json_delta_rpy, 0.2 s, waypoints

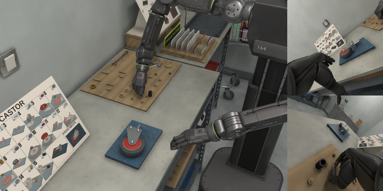R 293 -536 23, 0 0 -100, 96 28 0, 4, tips 15 27 90, 15 49 91, 5 37 56, -8 35 50, -18 34 45. L 588 -168 117, 12 -27 -96, -41 87 -29, 81, tips 13 10 103, 18 -89 104, 3 -90 105, -11 -90 102, -24 -88 86. Base. Camera 1316 101 938, -68 -41 -61, -52 85 0

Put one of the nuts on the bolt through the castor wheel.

{"right": {"position": {"x": 4.2, "y": 3.3, "z": 19.1}, "rotation": {"roll": 0.1, "pitch": 0.1, "yaw": -2.0}, "grip": 0.00, "thumb": {"thumb_x": 0.7, "thumb_y": 2.4, "thumb_z": -0.8}, "index": {"index_x": 0.6, "index_y": -2.5, "index_z": -1.2}, "middle": {"middle_x": 0.0, "middle_y": 0.0, "middle_z": -0.1}, "ring": {"ring_x": 0.0, "ring_y": -0.4, "ring_z": 0.3}, "little": {"little_x": 0.1, "little_y": 0.1, "little_z": 0.1}}, "left": {"position": {"x": -0.1, "y": 0.1, "z": 0.0}}, "base": {"forward": 0.1, "left": 0.0, "turn_left": 0.0}}
